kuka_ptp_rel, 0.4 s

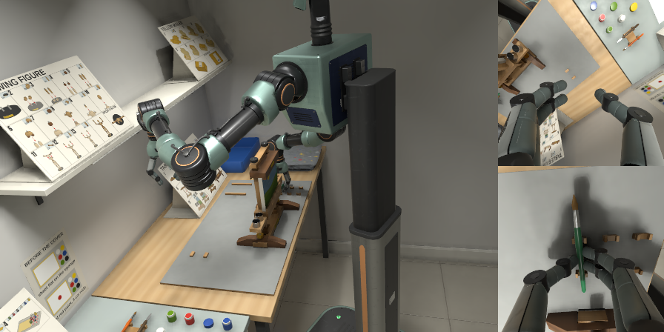R joints 15 -3 59 -3 -74 158, 480 -215 30, 0 0 -100, -92 -40 0, 4, tips 0 -11 145, 12 9 146, -12 10 146. L joints 9 67 116 73 -108 -86, 410 435 416, 0 0 -100, 35 94 0, 41, tips 0 29 145, 12 -29 147, -12 -28 146. Torso joints 931. Base. Camera -661 1116 992, 64 -64 -42, -74 -65 -15

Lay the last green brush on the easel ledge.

R: PTP_REL {A1 -5.73, A2 -0.67, A3 17.81, A4 -0.39, A5 -9.09, A6 -2.93}
R: GRIP(0.0)
R: SET_thumb({thumb_x 0.0, thumb_y -0.9, thumb_z 0.9})
L: PTP_REL {A1 -0.15, A2 0.27, A3 0.09, A4 0.20, A5 0.24, A6 0.11}
L: GRIP(41.3)
